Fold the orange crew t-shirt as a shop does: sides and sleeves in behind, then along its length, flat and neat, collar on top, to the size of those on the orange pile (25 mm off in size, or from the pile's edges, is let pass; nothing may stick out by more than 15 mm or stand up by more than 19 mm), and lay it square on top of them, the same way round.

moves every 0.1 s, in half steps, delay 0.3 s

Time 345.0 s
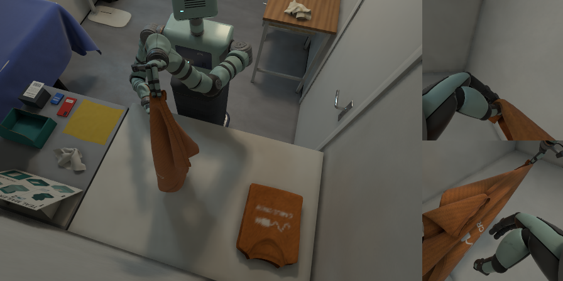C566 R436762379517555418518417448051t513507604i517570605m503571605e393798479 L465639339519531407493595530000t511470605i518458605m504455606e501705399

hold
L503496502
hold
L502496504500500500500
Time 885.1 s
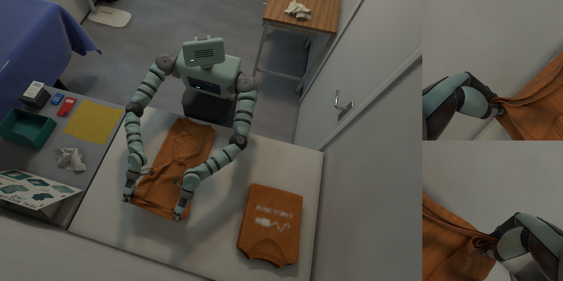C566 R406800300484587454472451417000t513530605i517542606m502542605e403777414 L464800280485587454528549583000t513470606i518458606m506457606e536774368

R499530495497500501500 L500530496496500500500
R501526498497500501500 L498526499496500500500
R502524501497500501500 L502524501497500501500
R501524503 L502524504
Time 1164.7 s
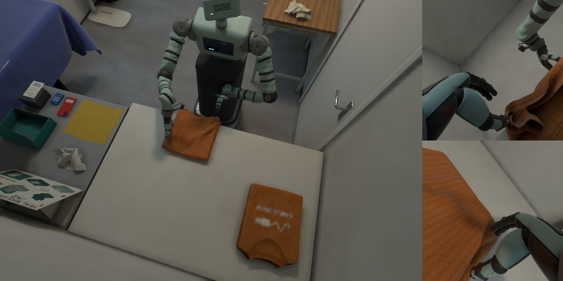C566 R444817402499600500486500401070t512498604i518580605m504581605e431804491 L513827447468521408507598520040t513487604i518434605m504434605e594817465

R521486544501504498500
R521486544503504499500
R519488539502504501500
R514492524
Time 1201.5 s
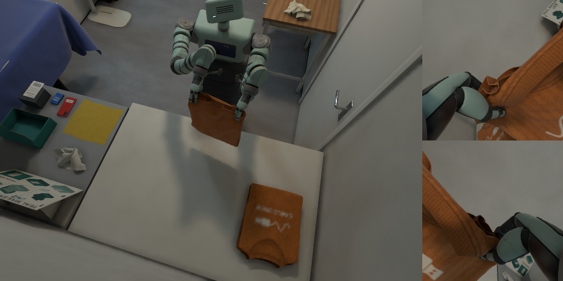C566 R485735396487594468462466414004t512524606i518540605m503541607e461754467 L532735375486594469538534586003t514474606i518458605m506458606e551767438

B542543509
B544546510
B546548510
B548549510
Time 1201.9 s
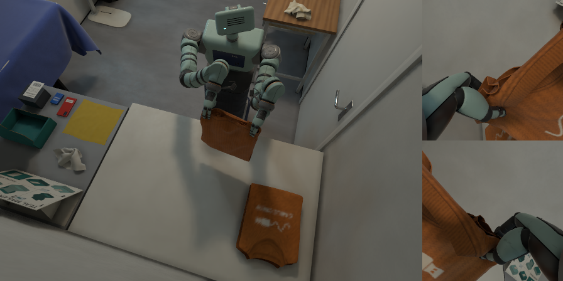C566 R498735378487594468464466413004t512524606i518540605m503541607e474754447 L546735358487594469536534587003t514474606i518458605m506458606e564767420

B548549511
B547548510
B545547510
B543544510
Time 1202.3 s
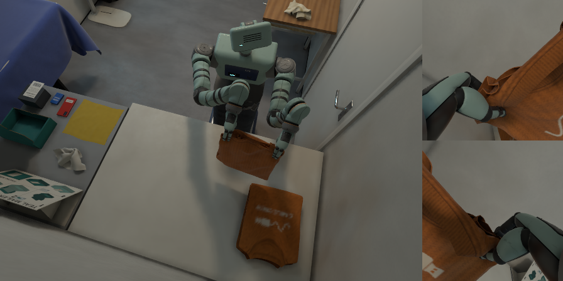C566 R522735348488594468467466412004t512524606i518540605m503541607e492754420 L570735330488594468533534588003t514474606i518458605m506458606e583767396

B540541509
B536537508
B531532506
B526526505
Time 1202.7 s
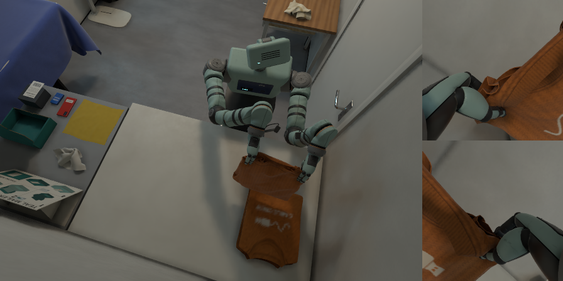C566 R543735324489594467470466411004t512524606i518540605m503541607e511754394 L592735307489594468530534589003t514474606i518458605m506458606e602767373

B521521505
B515515504
B508508502
hold
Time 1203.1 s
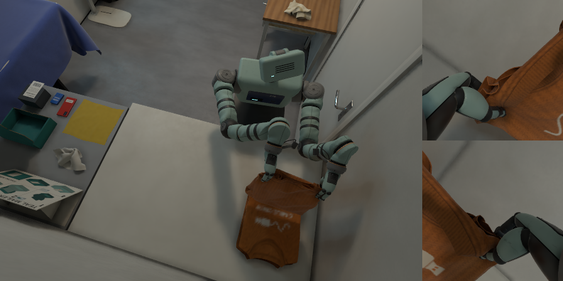C566 R556735308489594467472466410004t512524606i518540605m503541607e524754376 L606735292489594468529534590003t514474606i518458605m506458606e616767358

hold
hold
hold
hold
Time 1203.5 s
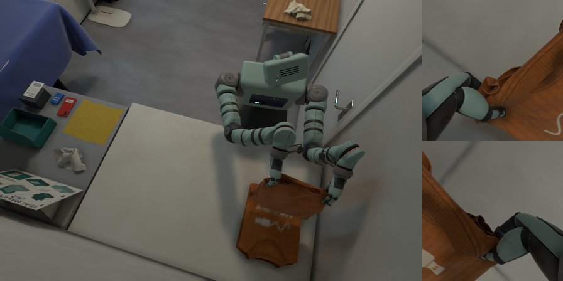C566 R560735304490594467472466410004t512524606i518540605m503541607e528754371 L609735289489594468528534590003t513474606i518458605m506458606e620767353

hold
hold
hold
hold
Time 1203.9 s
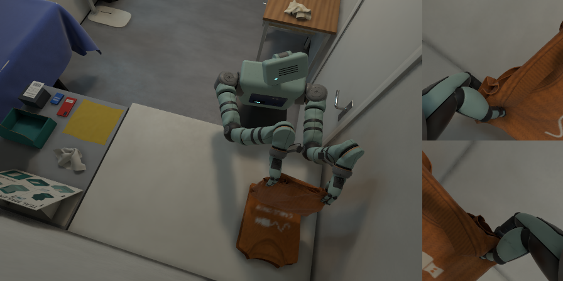C566 R560735304490594467472466410004t512524606i518540605m503541607e528754371 L609735289489594468528534590003t513474606i518458605m506458606e621767353

hold
hold
hold
hold
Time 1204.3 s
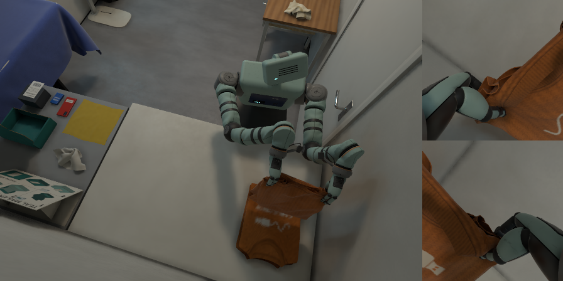C566 R559735305490594467472466410004t512524606i518540605m503541607e528754371 L609735289489594468528534590003t513474606i518458605m506458606e621767353

hold
hold
hold
hold
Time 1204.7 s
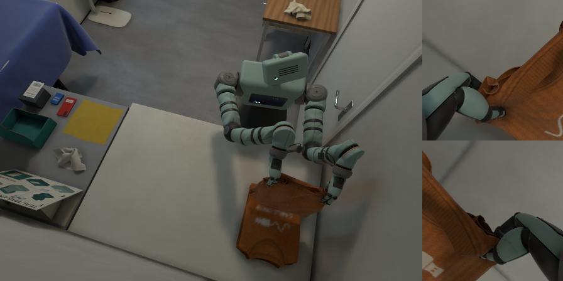C566 R559735304490594467472466410004t512524606i518540605m503541607e528754371 L609735289489594468528534590003t513474606i518458605m506458606e621767353

hold
hold
hold
hold
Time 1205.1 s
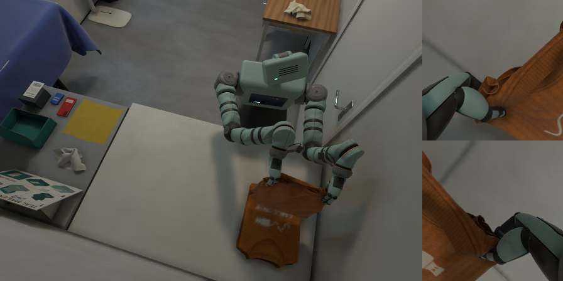C566 R559735304490594467472466410004t512524606i518540605m503541607e528754371 L609735289489594468528534590003t513474606i518458605m506458606e621767353

hold
hold
R497496501503500499500 L499496502503500499500
R497496498505500499500e495482501 L497494498505500499500
R496494495509500496500e492472502 L494494494509500496500
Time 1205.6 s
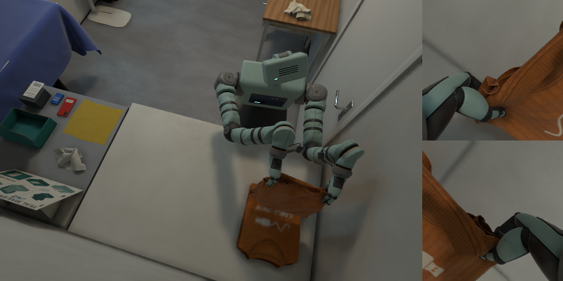C566 R559735304490594467472466410004t512524606i518540605m503541607e528754371 L609735289489594468528534590003t513474606i518458605m506458606e621767353

R492494493512500495500 L492492493512498495500
R491494492512500495500 L493494492511498497500
R494494494511498497500 L494492494509500496500
R496494495511498497500 L496494495509500496500
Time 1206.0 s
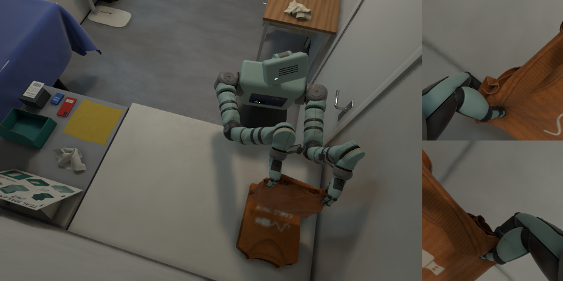C566 R559735303491595471471470409004t512524606i518540605m503541607e528751371 L608735288491596472529530591003t513474606i518458605m506458606e621764353

R494494494509500496500 L496494495510500499500
R494494494508500498500 L494494494510500499500
R494496494508500498500 L494494494509500496500
R494496494509500496500 L496494495509500496500
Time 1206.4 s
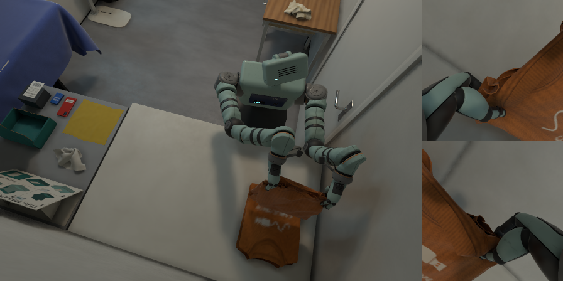C566 R558734301494598481471480406004t512524606i518540605m503541607e529745372 L607734286494598480529521594003t513474606i518458605m506458606e621758353

R494494494509500496500 L496494495509500496500
R495494493511500497500 L492494493511500497500
R492494493511500497500 L493494492511500497500
R494496499508500498500 L496494495509500496500
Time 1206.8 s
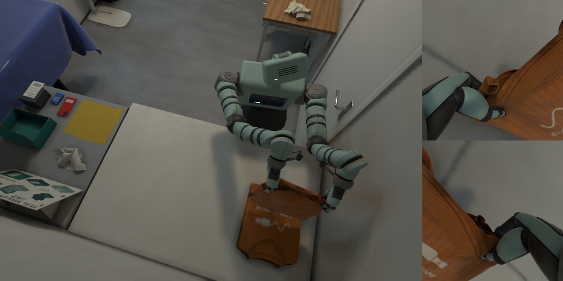C566 R557734299496599488471487405004t512524606i518540605m503541606e531739374 L606734284496599488529512595003t514474606i518458605m506458606e621751353

R496496502504498498500 L496496500506498497500
L498496503
L500496504500500500500
hold
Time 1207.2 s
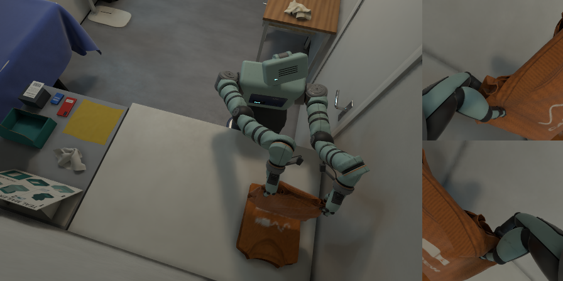C566 R556734296498600496470496405004t512524606i518540605m503541606e537729379 L605734281499600497530503595003t514474606i518458605m506458606e623742355

hold
hold
hold
L498498508
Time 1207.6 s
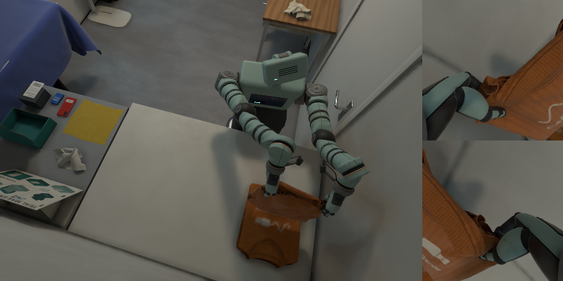C566 R556733296499600497471497404004t512524606i518540605m503541606e538727380 L605734281500600498529502596003t514474606i518458605m506458606e623740355

L497498510
L498498508
hold
hold
hold
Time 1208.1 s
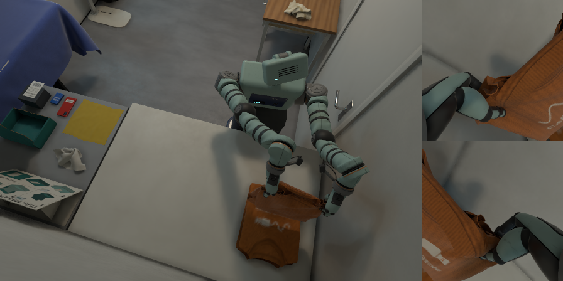C566 R556733296499600497471496404004t512524606i518540605m503541606e538727380 L605734281500600498529502596003t514474606i518458605m506458606e623741355

hold
R503502515 L503496511496500502500
R506504522495500501500 L508498518494502503500
R502504524492500502500 L508500523489502503500
R501504526489498503500 L506500526489500503500
R505502528489498503500 L505500528489500503500
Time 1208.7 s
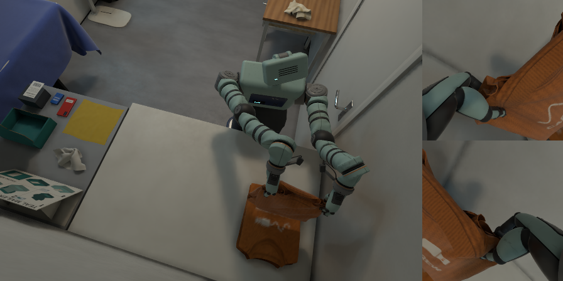C566 R557733297499600496471496404004t512524606i518540605m503541606e537729379 L606733282499600497529504596003t514474606i518458605m506458606e623743355

R504500530489498503500 L505500528489500503500
R505500528488498505500 L506500526489500503500
R506502529488498505500e481534494 L506502526488500505500
R506504529489498503500e485532494 L505502528488500505500
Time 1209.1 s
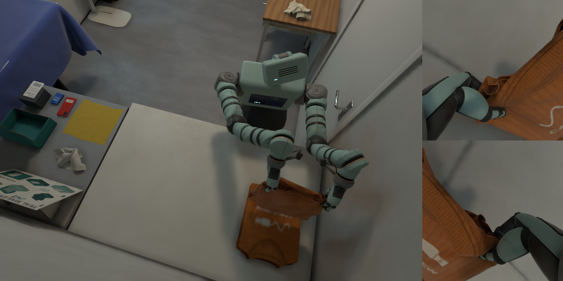C566 R558735301497599488472487405004t512524606i518540605m503541606e531742373 L607734286496599488529513595003t514474606i518458605m506458606e620753353

R505504528487498502500e490534494 L505502528489500503500
R505502528486498504500e487528495 L505502528487500502500
R505502528488498505500e481520496 L507500527486500504500
R506502529489498503500e481518496 L507502527488500505500e509536501
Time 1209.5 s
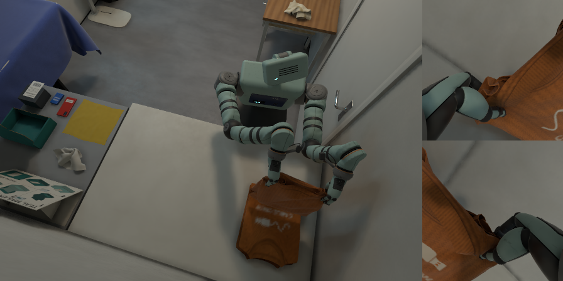C566 R559735306494597478474477406004t512524606i518540605m503541606e528750371 L609735291493597478528523593003t513474606i518458605m506458606e618762354

R507502532486498504500e483520497 L506502529486500504500e516538500
R507504532485498505500e485524498 L508502530486500504500e515538502
R507502532485498503500 L507502532486500504500e517538503
R505502531485498503500 L507502532485500505500e520538502
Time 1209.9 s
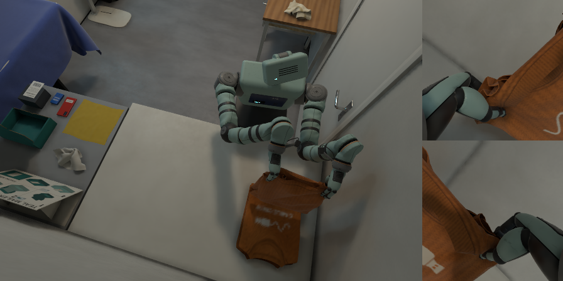C566 R560736310492595469476468408004t512524606i518540605m503541607e524756370 L610736295490595469528533590003t514474606i518458605m506458606e617770354

R505504531486498504500 L508502530485500505500e524538502
R509504533486498504500 L507504532485500505500e530540504
R510506535484498504500 L508506534484500504500
R509506537482498503500 L510506535484502504500
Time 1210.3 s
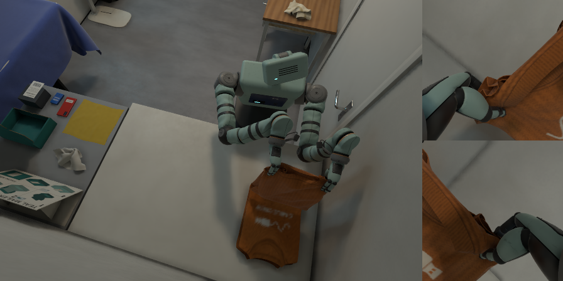C566 R562738316490590457479456413004t512524606i518540605m503541607e522762370 L612737301487590458526544586003t514474606i518458605m506458606e619778355

R507506536485498503500 L508504534485502505500
R505506531487498502500 L506504529488500505500
R504504525492498502500 L505504524492500502500
R503504523495498501500 L503504523495500501500
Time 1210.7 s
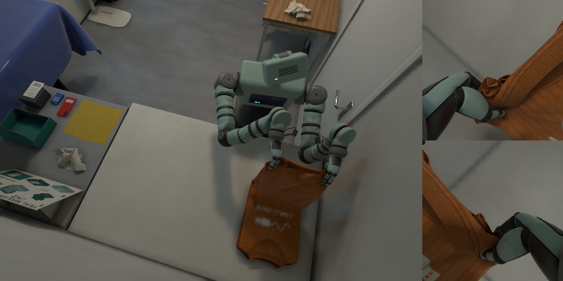C566 R564739323488583445482444419004t512524606i518540605m503541607e522768370 L614739308484583446524557579003t514474606i518458605m507458606e623787356

R506504522495496501500 L504504521495500501500
R504506521495496501500 L504506521e515520506
R502508520497496501500 L505508519e522518506
R501508514500494500500 L502508513500500500500e523516504
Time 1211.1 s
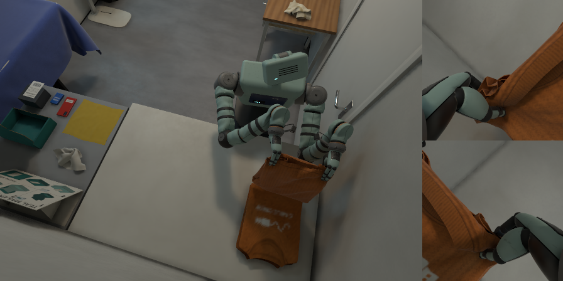C566 R566741328488578439484437424004t512525606i518540605m503541607e522773371 L615741313482578440523563574003t514473606i518458605m507458606e624792358

R499506509 L500504507e521514503
R498502503500498500500 L500500504e515508502
hold
hold
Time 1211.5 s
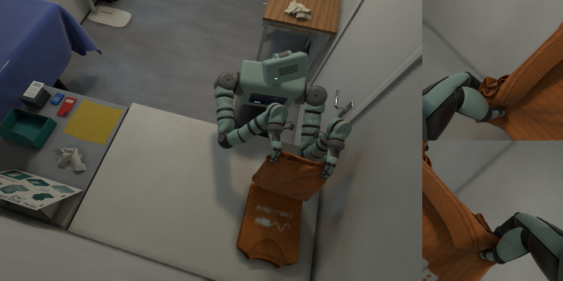C566 R567743331490577436488436424004t512525606i518540605m503541607e521776371 L616743316481577439522564573003t514473606i518458605m507458606e628796359

R499496506
hold
hold
hold
